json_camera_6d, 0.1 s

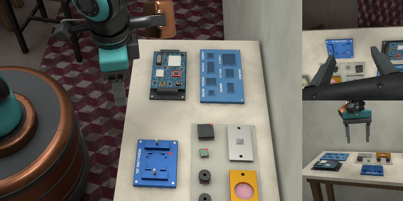R -62 -31 808, 5 64 77, -11 -76 64, 71. Camera 799, -5 -64 -77
{"arm": {"position": [-0.062, -0.031, 0.808], "rotation": [-0.992, 0.119, -0.033, -0.113, -0.759, 0.642], "gripper": 0.071}}

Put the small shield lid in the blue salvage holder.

{"arm": {"position": [-0.046, -0.050, 0.845], "rotation": [-0.950, 0.268, -0.160, -0.309, -0.725, 0.615], "gripper": 0.064}}
